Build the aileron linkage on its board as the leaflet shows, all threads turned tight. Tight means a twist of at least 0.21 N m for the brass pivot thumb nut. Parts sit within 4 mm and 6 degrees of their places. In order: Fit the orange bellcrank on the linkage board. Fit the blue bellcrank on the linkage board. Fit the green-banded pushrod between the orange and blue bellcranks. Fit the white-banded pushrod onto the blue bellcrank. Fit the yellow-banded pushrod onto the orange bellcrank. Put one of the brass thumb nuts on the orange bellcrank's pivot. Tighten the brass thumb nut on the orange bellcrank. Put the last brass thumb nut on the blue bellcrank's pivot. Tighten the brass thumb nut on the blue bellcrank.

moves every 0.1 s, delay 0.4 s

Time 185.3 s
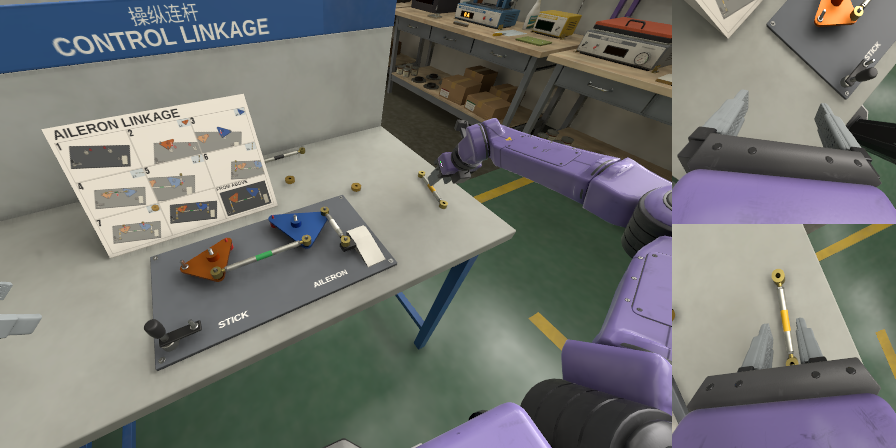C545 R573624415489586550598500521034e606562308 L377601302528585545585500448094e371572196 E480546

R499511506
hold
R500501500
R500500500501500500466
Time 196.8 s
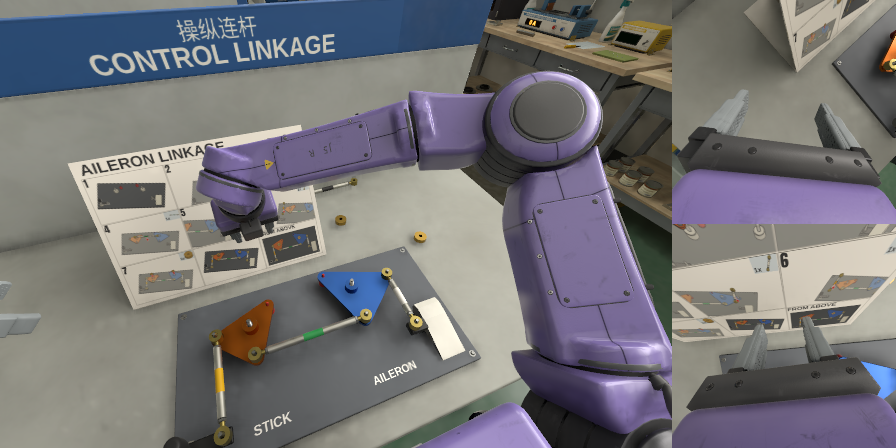C545 R461604346485591537591498542050e549535316 L377601302528585545585500448094e371572196 E480546

R561509524491490495500
R555517532495495498500
R547522540499498500500
R540522548499499499500
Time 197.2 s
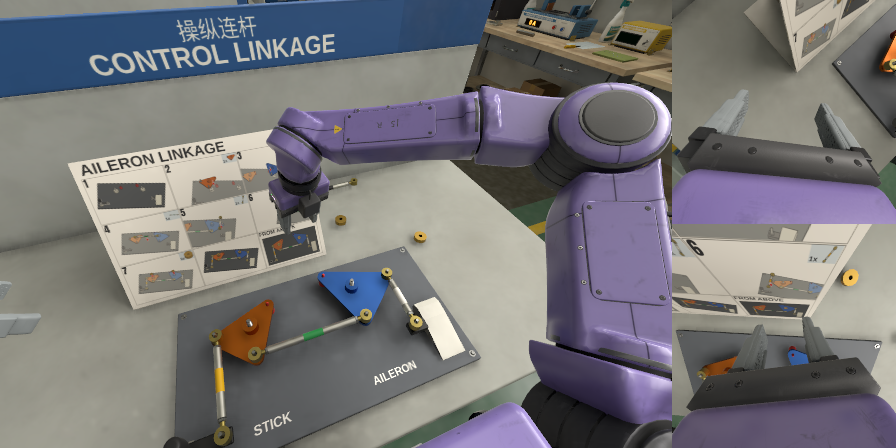C545 R484604352488597519582499557050e568538317 L377601302528585545585500448094e371572196 E480546

R534519552498498497500
R521520551495497494500
R507523544493495493500
R489523528492495493500
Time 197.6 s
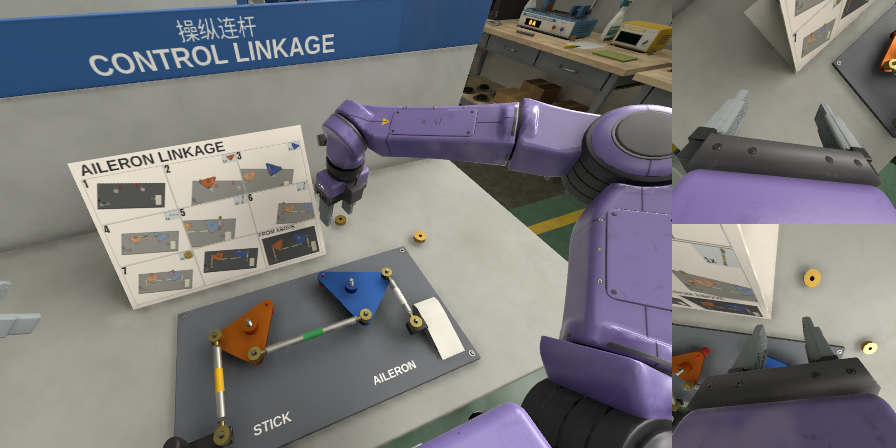C545 R502610364489599513578501562050e580543317 L377601302528585545585500448094e371572196 E480546

R479520512493495493500
R481512502
R489506498498498498500
R497501499
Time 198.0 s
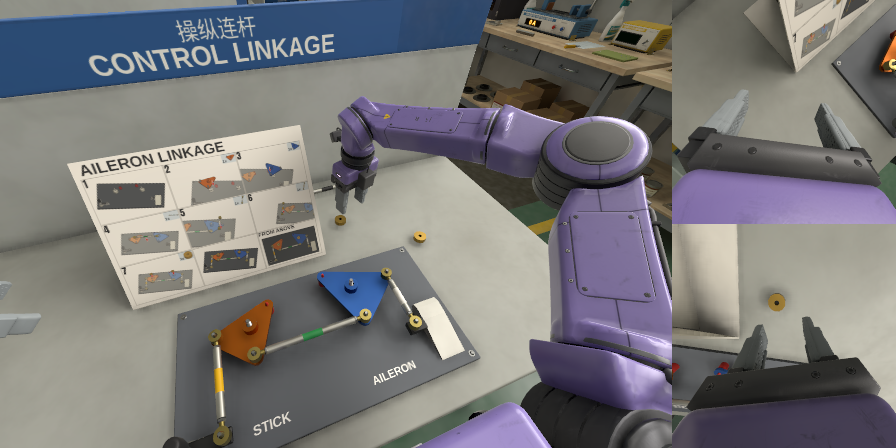C545 R509618381495600506575500566050e574548321 L377601302527585545585500448094e371572196 E480546

hold
hold
R499508501
R499516501
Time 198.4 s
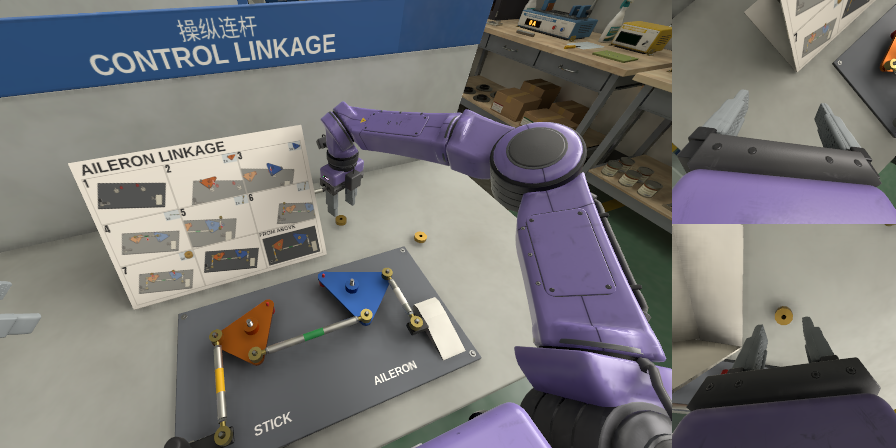C545 R503622382500600500573500568050e563552324 L377601302528585545585500448094e371572196 E480546

R500524501
R500527501
R500526501
R500521500
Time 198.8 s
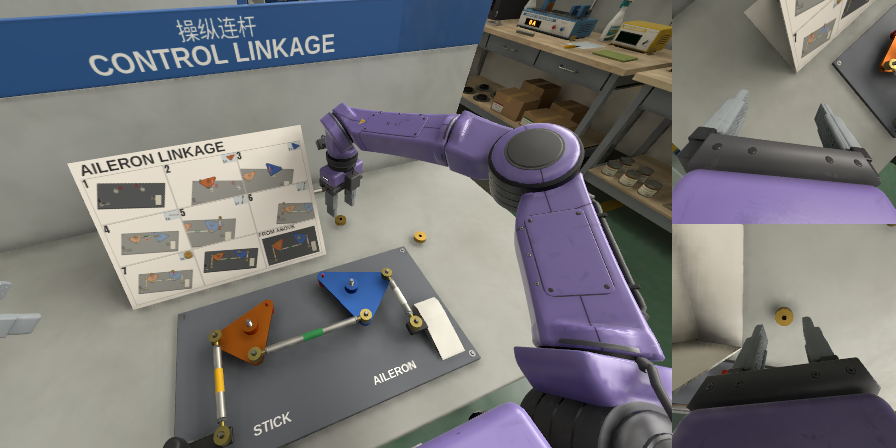C545 R503623382500600500573500569050e562552325 L377601302528585545585500448094e371572196 E480546

R500513500
hold
hold
R500500500500500499460
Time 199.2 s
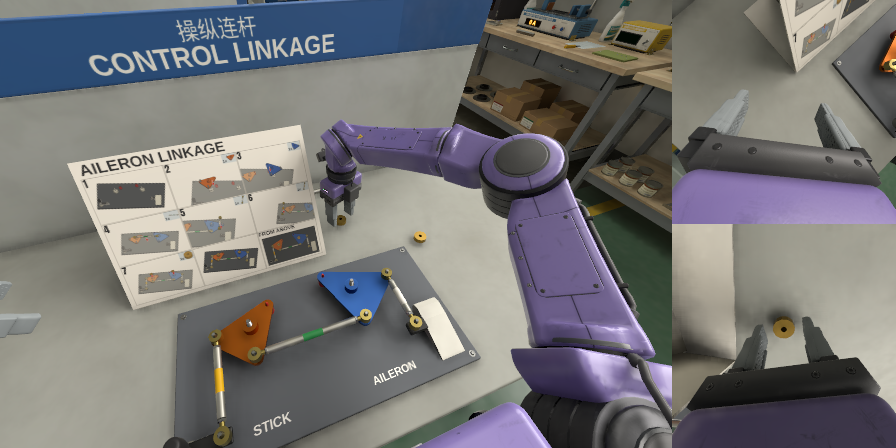C545 R503632383500600500573500569050e562556326 L377601302528585545585500448094e371572196 E480546

R500500500500500499460
R500500500500500500460
R500500500500500500490
R500500500500500500490
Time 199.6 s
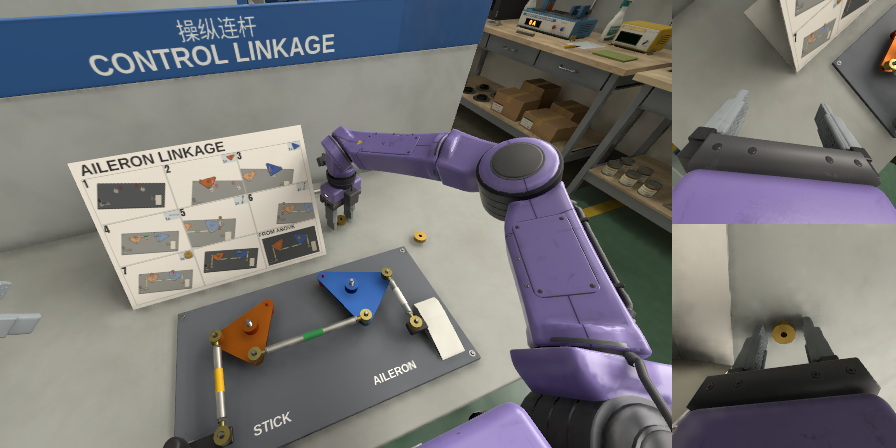C545 R503635383500600500573500569050e562558326 L377601302528585545585500448094e371572196 E480546

R500500500500500500490
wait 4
R500486500
R503473498
R513465488
R525468474500499500500
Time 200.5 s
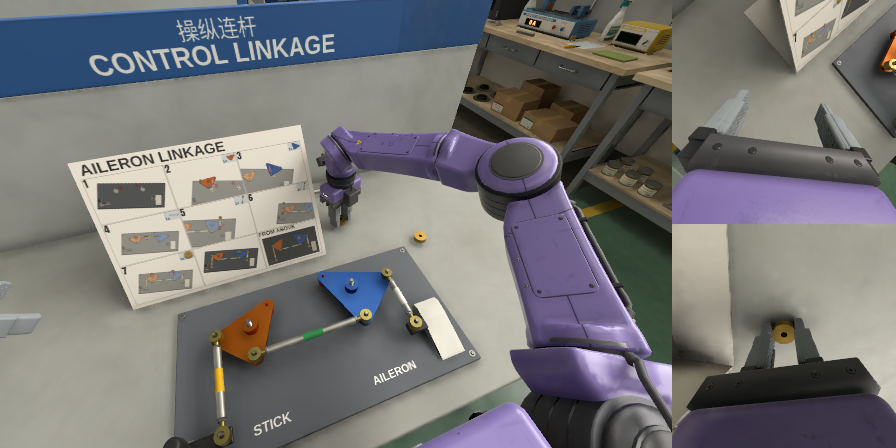C545 R503635383500600500573500569030e561558326 L377601302528585545585500448094e371572196 E480546

R529474461500496500500
R526479452500491500500
R511481449499485499500
R496480451499481499500
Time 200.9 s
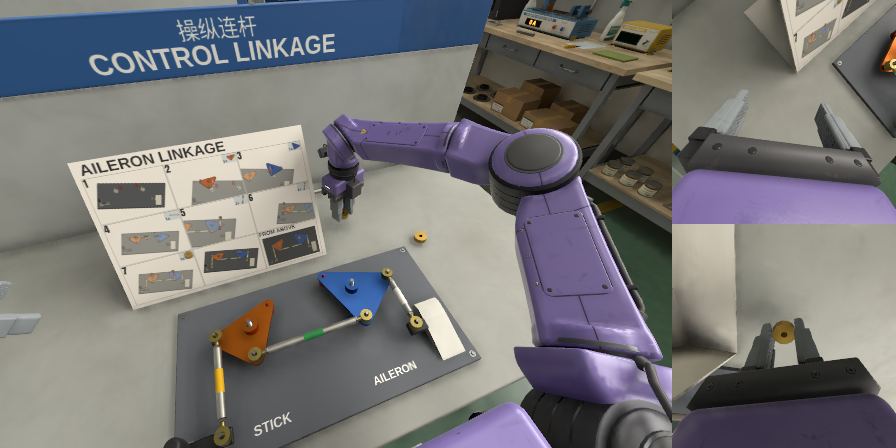C545 R505626380500600500573500569030e564554325 L377601302528585545585500448094e371572196 E480546

R486479453499478499500
R482479454499477500500
R483481452499477500500
R483484450499479500500
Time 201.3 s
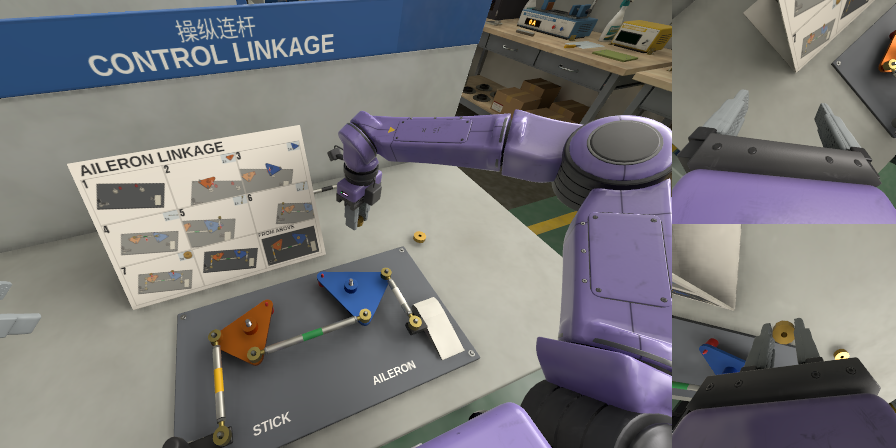C545 R512619365500600501564499577030e579547319 L377601302528585545585500448094e371572196 E480546

R482495447500484500500
R478505445500488500500
R468509449500489500500
R458506454499488500500
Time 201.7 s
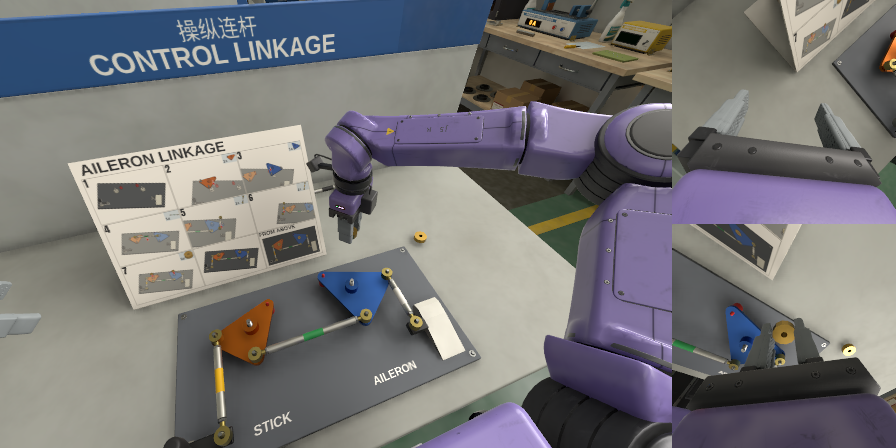C545 R507612349500600501541499591030e582542315 L377601302528585545585500448094e371572196 E480546

R450502460499486500500
R446500462499485500500
R444499463500484500500
R444498463500484501500
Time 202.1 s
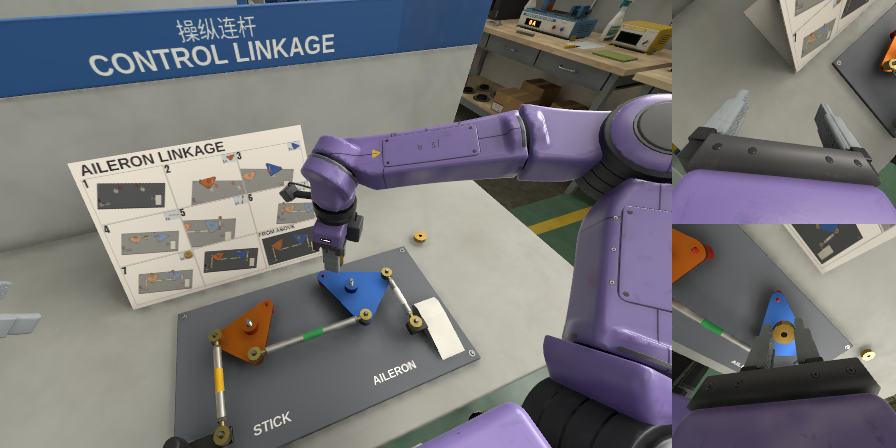C545 R498612331501600501526499596030e580540315 L377601302528585545585500448094e371572196 E480546

R444498463500484501500
R447500464500485501500e446498495
R459508472499488501500e457502496
R474515483
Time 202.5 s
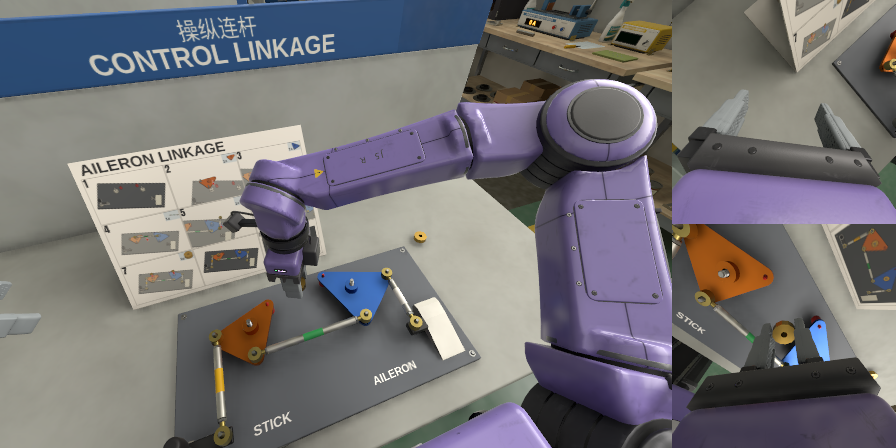C545 R480613317501600501509499600030e564538318 L377601302528585545585500448094e371572196 E480546

R488515492500496501500
hold
R499502500
R499500500500500500500
